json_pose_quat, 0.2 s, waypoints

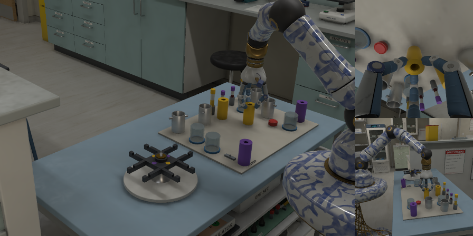R 532 -172 91, 0 0 -100, 95 33 0, 32, tips 0 -22 146, 22 13 146, -21 13 146. Base. Camera -310 1124 764, 61 -66 -44, -72 -69 3
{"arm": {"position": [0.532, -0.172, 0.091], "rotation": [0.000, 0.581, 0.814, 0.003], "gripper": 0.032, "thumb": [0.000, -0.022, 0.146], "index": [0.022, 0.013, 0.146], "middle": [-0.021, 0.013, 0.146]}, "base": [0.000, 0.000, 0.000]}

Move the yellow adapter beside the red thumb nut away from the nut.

{"arm": {"position": [0.532, -0.172, 0.089], "gripper": 0.017, "thumb": [0.000, 0.004, 0.132], "index": [-0.011, -0.007, 0.124], "middle": [0.011, -0.008, 0.123]}}
